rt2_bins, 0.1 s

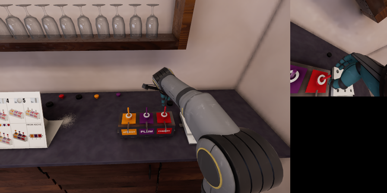R 522 36 230, 0 1 -100, 87 -50 0, 40, tips 12 13 104, 18 65 106, 3 66 105. Base. Camera 25 156 662, 78 -3 -63, -4 -100 0

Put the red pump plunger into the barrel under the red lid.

0 128 128 126 128 128 128 128 128 128 128 128 128 128 128 128 128 128 128 128
